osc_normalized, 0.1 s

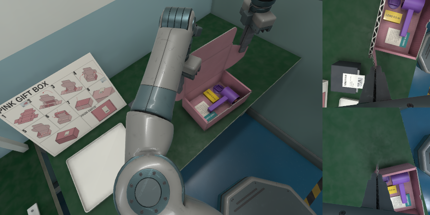R 747 -175 959, 2 0 -100, -94 33 -2, 2. L 728 156 960, 2 0 -100, -90 -44 -2, 2. Base. Camera 440 338 1441, 46 -16 -87, -51 -85 -12

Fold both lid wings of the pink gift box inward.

[-0.030, 0.021, 0.000, 0.000, -0.014, -0.154, 1.00, -0.028, -0.018, -0.001, -0.016, -0.016, 0.168, 0.99, 0.000, 0.000, 0.000]
